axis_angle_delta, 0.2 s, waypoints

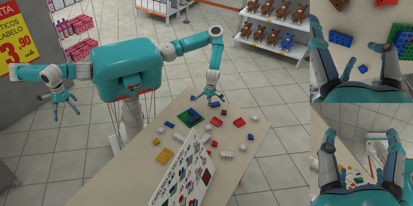R 327 -394 326, 0 0 -100, -70 71 0, 126, tips 0 -73 123, 72 0 123, 0 72 123, -72 0 123. L 337 438 66, 1 1 -100, 88 -48 0, 42, tips 0 28 123, 95 0 109, 0 -28 123, -95 0 110. Base. Camera 1241 -261 1137, -67 24 -70, 37 93 -3

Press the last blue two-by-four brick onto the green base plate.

right position: 0.0 0.0 0.0; middle: 0.0 0.0 0.0
left position: -0.2 4.0 -0.1; rotation: 0.00 0.00 1.00 16.5; gripper: 4.3; thumb: 0.0 0.0 0.0; index: 0.1 0.0 -0.1; middle: 0.0 0.0 0.0; ring: -0.2 0.0 -0.2
base: 0.0 0.0 0.0
